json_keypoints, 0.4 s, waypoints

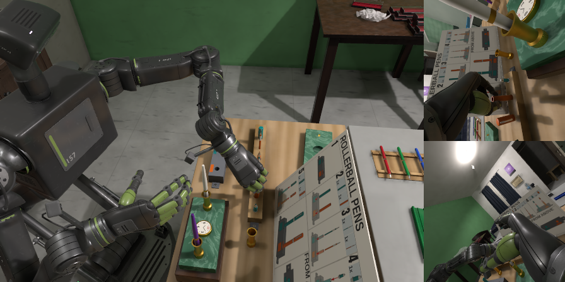R 426 -77 289, -1 100 0, 97 1 24, 96, tips 15 -12 123, 21 106 124, 4 106 125, -13 107 122, -28 104 102. L 573 140 79, 37 38 -85, -71 70 0, 2, tips 15 -35 125, 16 -60 126, 7 -44 70, -10 -40 63, -21 -39 57. Camera 726 -404 801, -34 64 -69, 91 42 -5
{"right": {"points": [428.1, -197.5, 288.3, 370.1, -78.2, 274.6, 482.7, -76.7, 302.6], "thumb": [14.9, -12.0, 123.1], "index": [21.1, 105.6, 124.2], "middle": [3.9, 106.3, 125.3], "ring": [-12.6, 106.7, 121.6], "little": [-28.1, 104.3, 102.2]}, "left": {"points": [528.8, 94.6, 181.2, 565.6, 147.7, 79.5, 581.1, 132.4, 79.5], "thumb": [15.0, -35.4, 124.9], "index": [15.8, -60.1, 125.9], "middle": [6.6, -44.1, 70.5], "ring": [-10.3, -40.1, 62.8], "little": [-21.2, -39.5, 56.5]}}

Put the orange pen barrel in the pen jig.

{"right": {"points": [428.0, -197.6, 288.4, 370.1, -78.3, 274.6, 482.7, -76.8, 302.6]}, "left": {"points": [528.4, 95.0, 189.9, 565.9, 147.4, 88.2, 580.1, 133.4, 88.2], "thumb": [15.7, -40.0, 124.0], "index": [16.4, -55.6, 124.8], "middle": [6.5, -44.1, 69.8], "ring": [-10.5, -40.3, 62.7], "little": [-21.0, -39.6, 56.2]}}
